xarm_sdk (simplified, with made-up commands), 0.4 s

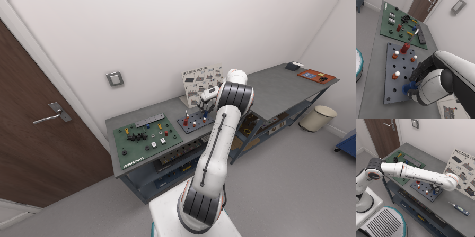R 508 -390 72, 0 0 -100, 51 86 0, 21, tips 22 44 177, 34 87 179, 9 87 178, -14 57 94, -30 55 85. Base. Head -28 45. Camera 13 116 658, 63 -34 -70, -47 -88 0
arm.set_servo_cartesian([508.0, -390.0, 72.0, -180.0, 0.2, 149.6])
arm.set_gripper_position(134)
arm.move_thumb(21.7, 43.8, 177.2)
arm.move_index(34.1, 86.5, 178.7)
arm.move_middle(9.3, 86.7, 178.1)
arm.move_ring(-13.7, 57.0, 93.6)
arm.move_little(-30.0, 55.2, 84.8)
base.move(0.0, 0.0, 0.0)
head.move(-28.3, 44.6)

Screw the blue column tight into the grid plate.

arm.set_servo_cartesian([508.0, -389.4, 71.4, -179.9, -0.5, 114.7])
arm.set_gripper_position(22)
arm.move_thumb(23.5, 62.4, 172.1)
arm.move_index(33.0, 79.7, 175.5)
arm.move_middle(8.2, 80.2, 175.0)
arm.move_ring(-13.6, 56.9, 87.3)
arm.move_little(-28.8, 56.3, 78.6)
head.move(-28.2, 44.6)
